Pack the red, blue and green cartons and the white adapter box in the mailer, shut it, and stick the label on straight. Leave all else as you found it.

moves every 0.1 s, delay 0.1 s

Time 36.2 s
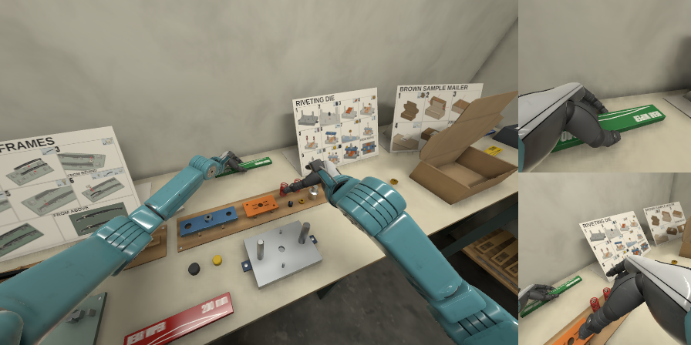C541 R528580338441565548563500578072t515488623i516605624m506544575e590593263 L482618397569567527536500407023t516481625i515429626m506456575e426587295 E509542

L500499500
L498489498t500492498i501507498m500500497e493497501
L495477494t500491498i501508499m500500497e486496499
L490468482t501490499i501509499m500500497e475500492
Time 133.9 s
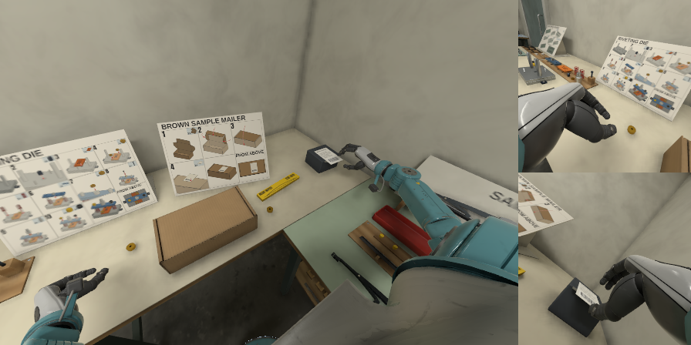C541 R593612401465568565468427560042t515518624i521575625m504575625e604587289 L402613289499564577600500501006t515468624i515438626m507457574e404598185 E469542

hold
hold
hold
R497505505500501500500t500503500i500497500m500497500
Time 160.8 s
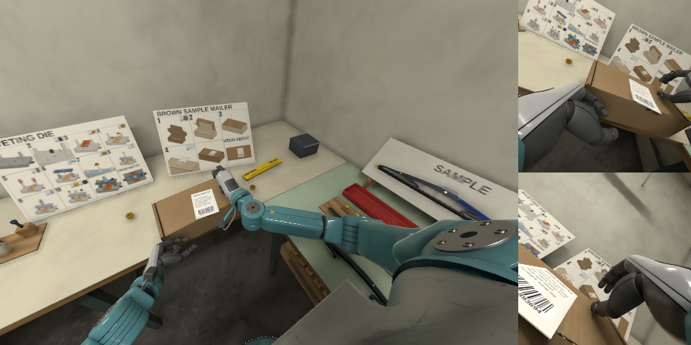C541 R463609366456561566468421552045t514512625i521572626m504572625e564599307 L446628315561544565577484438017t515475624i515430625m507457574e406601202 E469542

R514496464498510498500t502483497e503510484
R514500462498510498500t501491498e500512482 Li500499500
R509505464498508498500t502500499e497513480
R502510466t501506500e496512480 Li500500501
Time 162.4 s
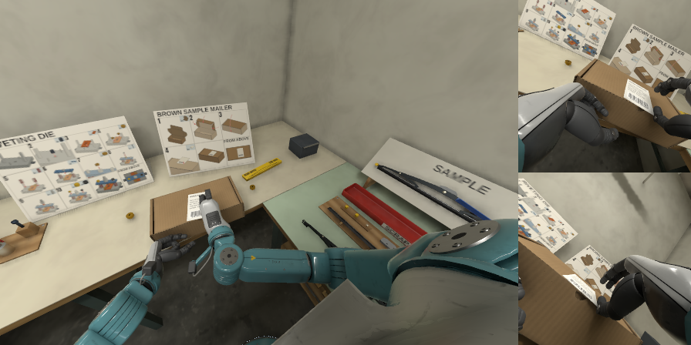C541 R457615341471565571475424560030t513533617i521578626m504579625e550609292 L443628319561544566577484438017t515475624i515431625m507457574e405600206 E469542

R490518513t516463503 L491501511
R490519512500502500500t514464503 L492501510
R493520509t513465502 L495502507
hold
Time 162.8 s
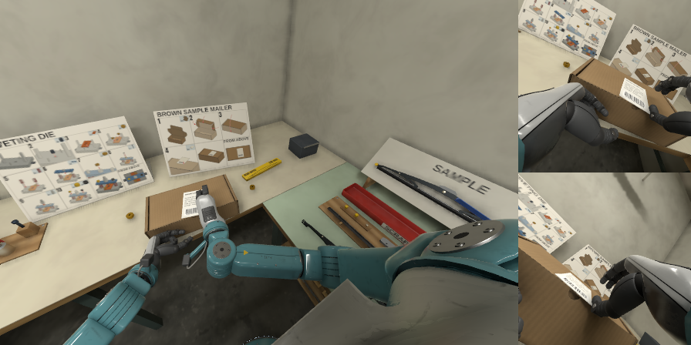C541 R454614344472564572478423560034t521530619i521578626m504579625e546608292 L440628322562544565577484438017t515475624i515431625m507457574e404599208 E469542

Rt511466502
R498502502500500500500t509465501i500502500m501502500 L498502502
Rt507466501
Rt503470500m500501500
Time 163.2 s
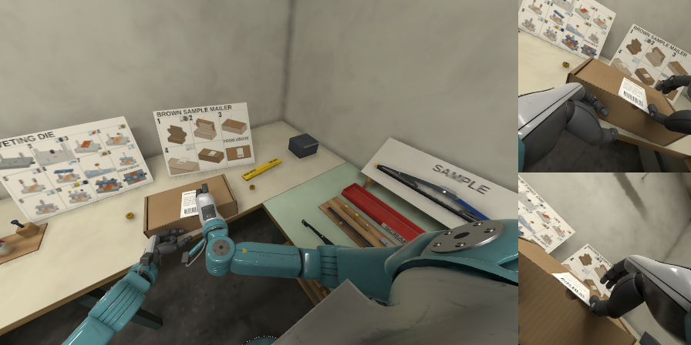C541 R455612344472565571478424561043t526521622i521579626m504579625e547608292 L440628322562544565577484438017t515475624i515431625m507457574e404599208 E469542

Rt501477499
Rt498478500
R498509498t496480499
R499509499t494481499
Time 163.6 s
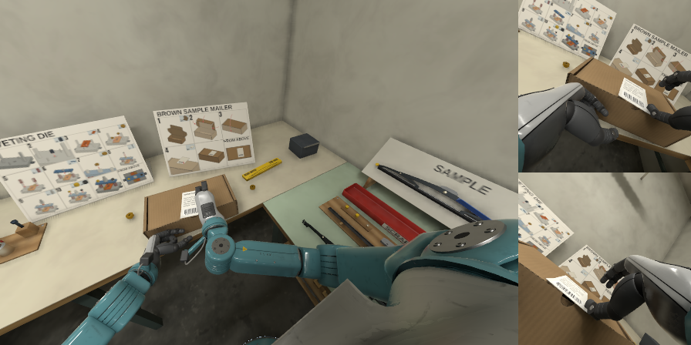C541 R454612345471564572479423560046t525519622i521580626m504580625e547608292 L440628322562544565577484438017t515475624i515431625m507457574e404599208 E469542

R500507499t493482499
hold
R501506500t492483500
R502505500t495484500
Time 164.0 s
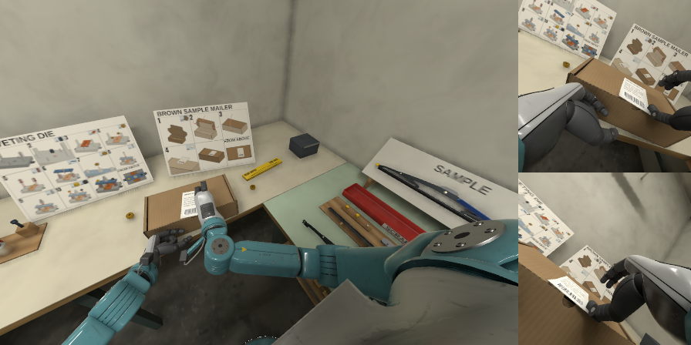C541 R454612345471564571479423560046t522519621i521580626m504580625e546608292 L440628322562544565577484438017t515475624i515431625m507457574e404599208 E469542

R502502500t494483500
R502499499t493484500
R501495499t496485500
R501493499t499488500
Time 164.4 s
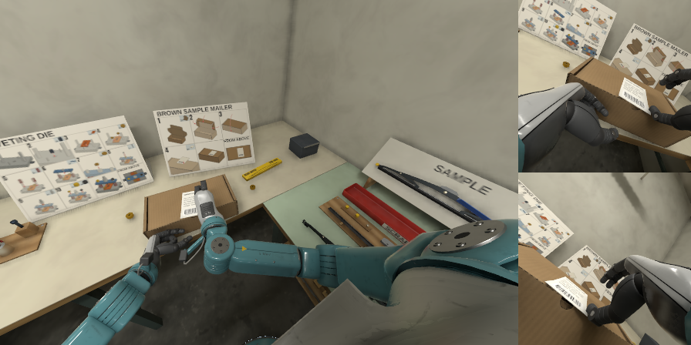C541 R454610344472564571479423561053t519512621i521580626m504580625e546608292 L440628322562544565577484438017t515475624i515431625m507457574e404599207 E469542

R500493499
R500495500t501496500
Rt498507503
Rt497511503
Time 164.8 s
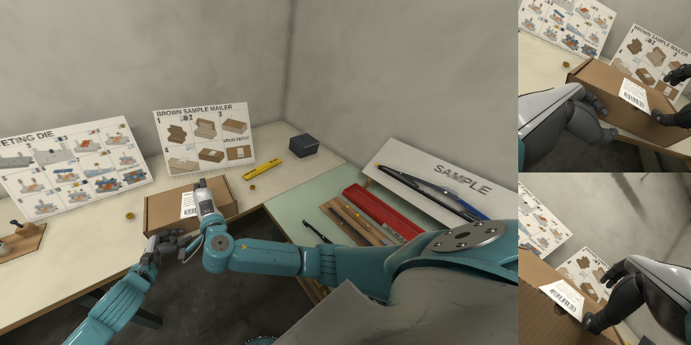C541 R454608344472564571478423560063t518502621i521580626m504580625e546608292 L440628322562544565577484438017t515475624i515431625m507457574e404599207 E469542

Rt497511503
hold
hold
hold
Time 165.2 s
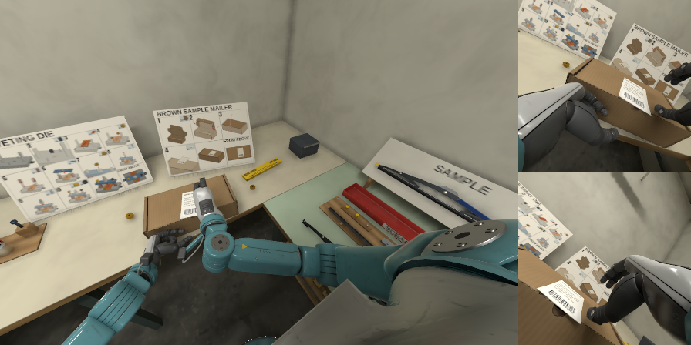C541 R454608344472564572478423560052t515513625i521580626m504580625e546608292 L440628322562544565577484438017t515475624i515431625m507457574e404599207 E469542

hold
hold
R500500499
R501500498
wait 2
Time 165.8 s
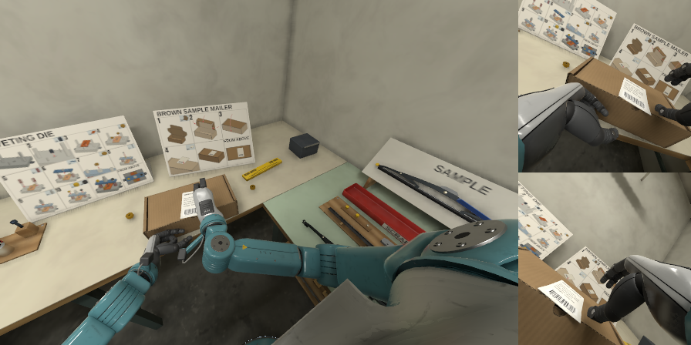C541 R455608344472564571478423560051t515514625i521580626m504580625e546608292 L440628322562544565577484438017t515475624i515431625m507457574e404599207 E469542

hold
R502499494 L493495491
R504498488500501500500 L486488483
R504499485500504499500 L484477482497501500500
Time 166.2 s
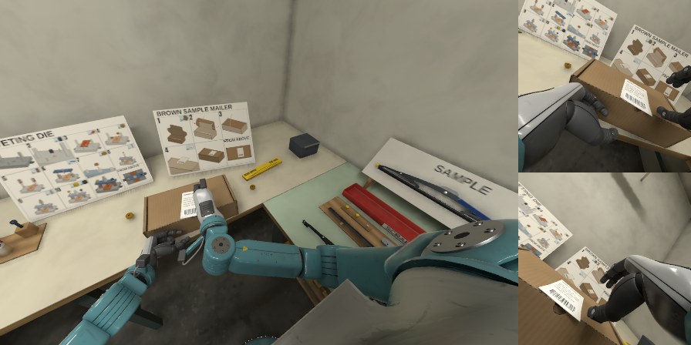C541 R456607341473564572478423560051t515514625i521580626m504580625e547609291 L437626318561544566577484439017t515475624i515431625m507457574e401597204 E469542

R502502485500508499500 L485467487492502500500
R499508487500508499500 L485455495487502500500e463459513
R495511489500506499500 L485451502484503500500e466454525
R492512493 L481467521485501501500e481465537
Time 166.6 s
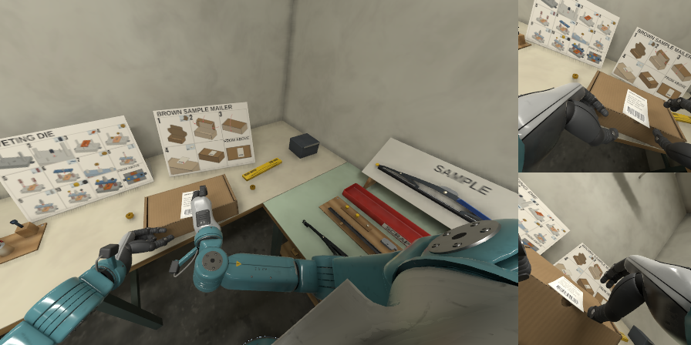C541 R456610336481564574483423562051t515514625i521580626m504580625e542610285 L431609315563554556576474440017t515475624i515431625m507457574e388583208 E469542

R490512495 L477488541488499502500e497480545
R489512496 L476501550492498502500e506489547
R489511497 L478505546494498502500
R490508500 L484511532496498502500
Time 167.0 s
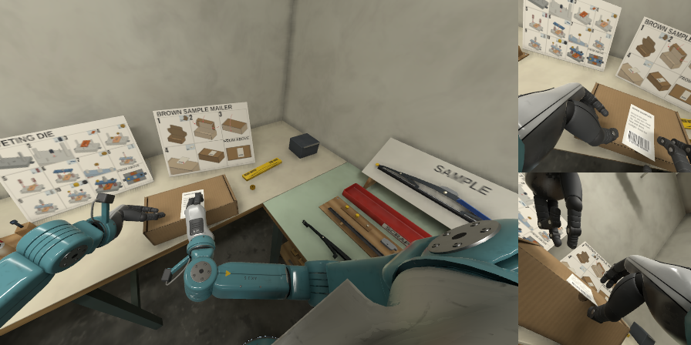C541 R451615334481565574484424562051t515514625i521580626m504580625e538610283 L421607333561562549577468446017t515475624i515431625m507457574e389576226 E469542

R491505503 L490515520497498501500
R492503505 L496520509
R492502506e493496506 L499520503
L500514500
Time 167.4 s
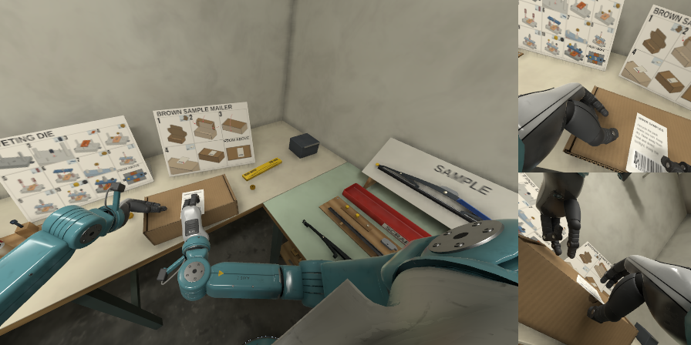C541 R448616336481565574484424562051t515514625i521580626m504580625e534609284 L418614338559564549579467448016t515475624i515432625m507457574e392578230 E469542

L500507499
R500501500 Li499497501
Li499496501
L502505499499500500500i498495502
hold
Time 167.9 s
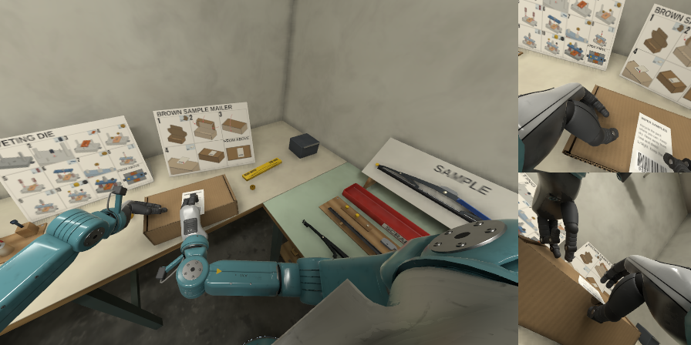C541 R447616336481565574484424562051t515514625i521580626m504580625e534609285 L418615339559564550579468448015t515475624i516434624m507457574e392578230 E469542

Li498494502
R499500501 Li498493501
R498498502
R497496502 Li498492501
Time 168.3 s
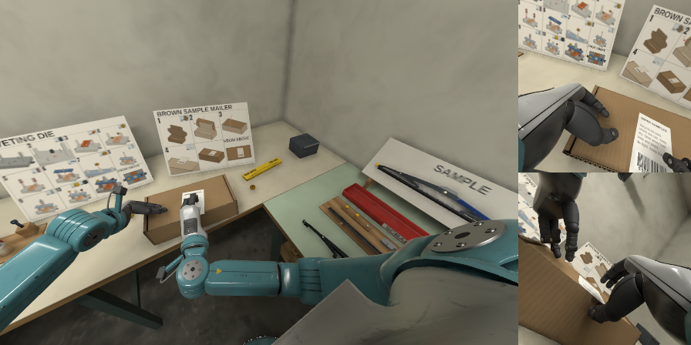C541 R447616337481565574484424562051t515514625i521580626m504580625e534609285 L418615339559564550579468448015t515475624i516434625m507457574e392578230 E469542

R497495502 Li498492501
R498494502 Li498491501
R499494503 L501507499
R499495503 Li497491501
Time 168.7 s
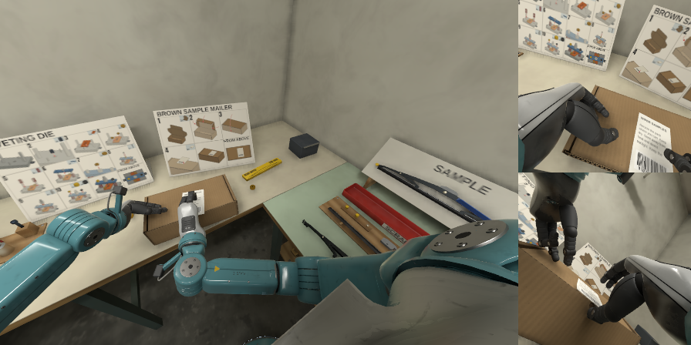C541 R446614337481565574484424563053t515512625i521580626m504580625e533608285 L418615339559564550579468447016t515475624i516433625m507457574e392578230 E469542

R499496503 Li497490501
R499497503t500502499
R499496503
R498495503 Li497489501
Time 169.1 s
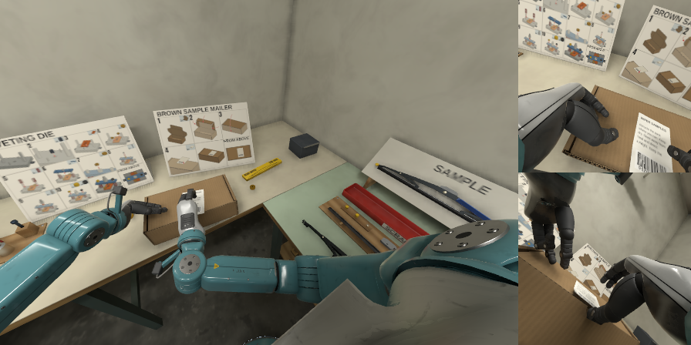C541 R446612338481565574484424563054t515511624i521580626m504580625e532608286 L418615339559564550579468447016t515475624i515433625m507457574e392578230 E469542

R498495504t501505500
R498496504t501502500
R498497504 Li498488501
R497497504
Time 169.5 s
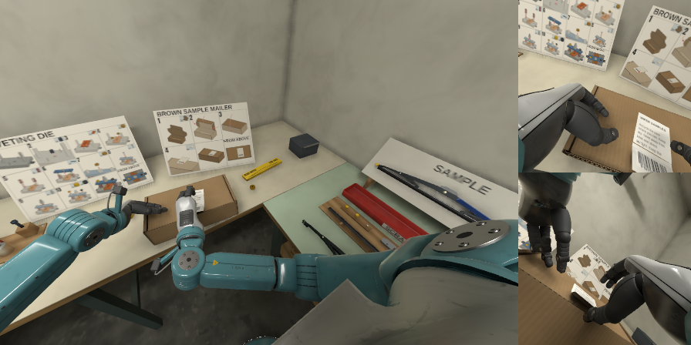C541 R445610339481565574484424562051t515514624i521580626m504580625e531608287 L418615339559564550579468447016t515475624i515432625m507457574e392578230 E469542

Rt500500501
Li497488501
R500500501t500499500
Li497488501
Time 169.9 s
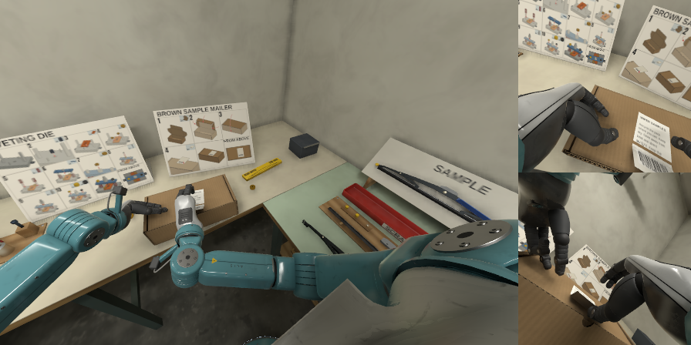C541 R445609340481565574484424562052t515513625i521580626m504580625e531607287 L418615339559564550579468447016t515475624i515432625m507457574e392578230 E469542

Li497487501
hold
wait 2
R499501501
Li497487501
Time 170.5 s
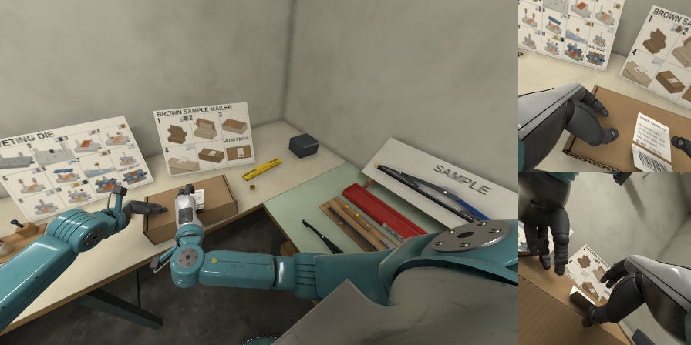C541 R445609340481565574484424562052t515513624i521580626m504580625e531607287 L418615339559564550579468447016t515475624i515432625m507457574e392578230 E469542

hold
Li497486501
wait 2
R498501502t500505500i500495500m500495500
R497502503
